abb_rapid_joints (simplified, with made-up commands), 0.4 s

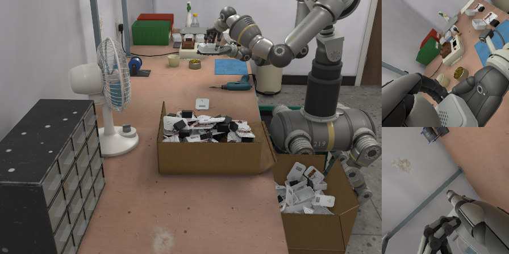R joints 10 -7 -15 97 -20 13 -171, 601 -31 983, 51 20 83, 82 18 -55, 25, tips 47 87 62, 23 120 81, 3 128 86, -15 119 85, -34 99 76. L joints 57 22 -45 102 56 -73 -23, 589 -17 953, 20 -3 -98, -27 96 -8, 50, tips 12 -5 104, 20 -67 105, 5 -67 105, -9 -36 47, -18 -35 43. Torso joints 236. Camera 791 1845 1533, -4 -88 -48, -100 5 -1
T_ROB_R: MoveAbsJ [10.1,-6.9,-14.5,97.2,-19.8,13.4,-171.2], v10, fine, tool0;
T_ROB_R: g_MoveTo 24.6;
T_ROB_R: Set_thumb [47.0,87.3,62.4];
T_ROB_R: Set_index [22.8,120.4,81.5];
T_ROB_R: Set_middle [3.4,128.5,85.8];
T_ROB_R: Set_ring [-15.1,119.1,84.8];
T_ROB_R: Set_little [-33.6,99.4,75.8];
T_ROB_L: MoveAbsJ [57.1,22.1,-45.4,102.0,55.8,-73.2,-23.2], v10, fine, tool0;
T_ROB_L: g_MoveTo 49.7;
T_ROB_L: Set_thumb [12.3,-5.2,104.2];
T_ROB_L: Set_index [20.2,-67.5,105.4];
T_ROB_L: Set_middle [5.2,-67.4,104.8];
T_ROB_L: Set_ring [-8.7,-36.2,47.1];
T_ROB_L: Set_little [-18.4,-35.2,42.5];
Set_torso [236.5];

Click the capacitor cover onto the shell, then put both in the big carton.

T_ROB_R: MoveAbsJ [10.1,-6.7,-14.7,97.5,-19.7,12.8,-170.9], v10, fine, tool0;
T_ROB_R: g_MoveTo 24.7;
T_ROB_R: Set_thumb [46.6,87.8,62.6];
T_ROB_R: Set_index [22.7,120.3,81.6];
T_ROB_R: Set_middle [4.1,129.3,85.5];
T_ROB_R: Set_ring [-15.1,121.4,82.5];
T_ROB_R: Set_little [-32.7,97.9,76.9];
T_ROB_L: MoveAbsJ [57.6,22.1,-45.2,102.0,56.4,-73.9,-23.1], v10, fine, tool0;
T_ROB_L: g_MoveTo 34.5;
T_ROB_L: Set_thumb [14.3,-39.2,98.2];
T_ROB_L: Set_index [18.5,-50.1,102.3];
T_ROB_L: Set_middle [4.8,-51.1,100.7];
T_ROB_L: Set_ring [-8.8,-36.4,47.0];
T_ROB_L: Set_little [-18.1,-35.3,42.4];
